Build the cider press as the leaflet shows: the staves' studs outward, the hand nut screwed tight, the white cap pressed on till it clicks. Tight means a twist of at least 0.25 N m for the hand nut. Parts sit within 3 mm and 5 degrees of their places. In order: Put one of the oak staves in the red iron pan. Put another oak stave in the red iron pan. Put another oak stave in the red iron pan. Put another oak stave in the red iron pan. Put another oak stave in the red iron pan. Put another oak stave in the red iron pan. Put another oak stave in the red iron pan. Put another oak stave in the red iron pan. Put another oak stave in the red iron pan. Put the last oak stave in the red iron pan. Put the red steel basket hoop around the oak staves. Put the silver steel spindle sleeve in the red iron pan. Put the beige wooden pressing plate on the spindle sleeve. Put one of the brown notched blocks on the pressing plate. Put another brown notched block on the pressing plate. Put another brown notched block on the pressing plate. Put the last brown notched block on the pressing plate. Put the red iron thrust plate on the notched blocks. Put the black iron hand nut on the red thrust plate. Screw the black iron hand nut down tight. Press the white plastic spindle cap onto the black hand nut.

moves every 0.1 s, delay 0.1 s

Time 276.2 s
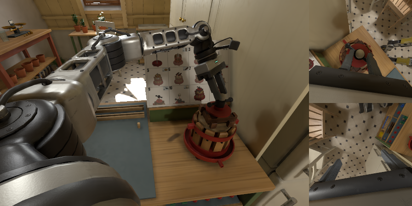C537 R610532223500600500439500579110e584485156 L560571355542582460431500428036e471532348 E552537

L478471501505500505500
L469473498507500508540
L463476495508500510540
L462481493509500510540
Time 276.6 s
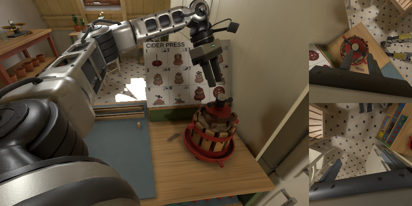C537 R610532223500600500439500579110e584485156 L551559356536587466431500428053e466527348 E552537

L465485493508501509534
L470491494506501507500
L477499495504500505500
L485503497502500503500
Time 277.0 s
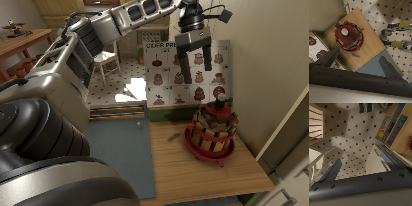C537 R610532223500600500439500579110e584485156 L535552353524594477431500428110e457524347 E552537

hold
L499501499
hold
hold
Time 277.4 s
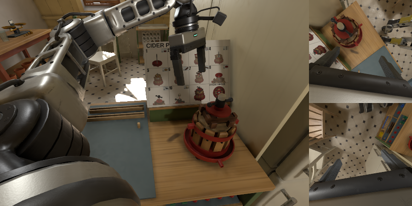C537 R610532223500600500439500579110e584485156 L531553352522595479431500428110e454524346 E552537

hold
hold
hold
hold
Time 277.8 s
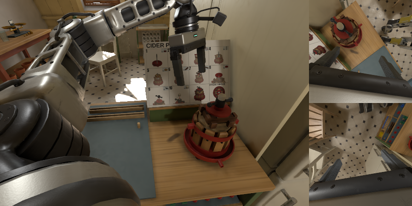C537 R610532223500600500439500579110e584485156 L531553352522595479431500428110e454525346 E552537

hold
hold
hold
hold
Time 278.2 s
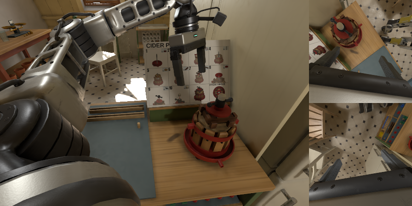C537 R610532223500600500439500579110e584485156 L531553352522595479431500428110e454525346 E552537

done
